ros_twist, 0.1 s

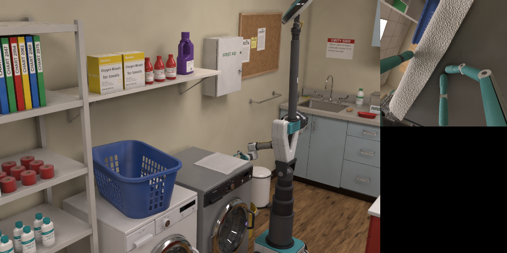R 505 -161 787, -1 100 3, 1 3 -100, 49, tips 0 -72 200, 9 5 200, -9 5 200. Base. Camera -1052 2261 1971, 61 -74 -29, -77 -64 1

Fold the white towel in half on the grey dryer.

twist: {linear: {x: 0.000, y: 0.000, z: 0.000}, angular: {x: 0.00, y: 0.00, z: 0.00}}
gripper: {position: 0.052}
thumb: {thumb_x: 0.000, thumb_y: 0.000, thumb_z: 0.000}
index: {index_x: 0.000, index_y: 0.000, index_z: 0.000}
middle: {middle_x: 0.000, middle_y: 0.000, middle_z: 0.000}
cmd_vel: {linear: {x: 0.000, y: 0.000}, angular: {z: 0.00}}
